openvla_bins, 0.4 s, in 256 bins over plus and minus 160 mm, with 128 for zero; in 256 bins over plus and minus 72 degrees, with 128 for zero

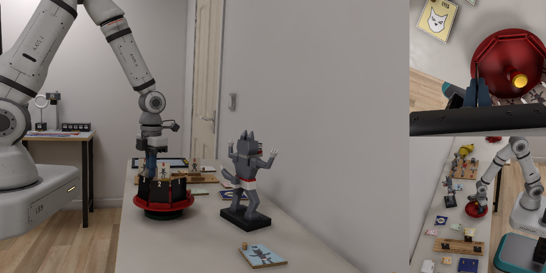R -172 116 915, -4 99 14, 69 13 -71, 2. Camera 351, 5 -99 -13

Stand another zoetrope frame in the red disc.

120 129 118 128 106 125 0
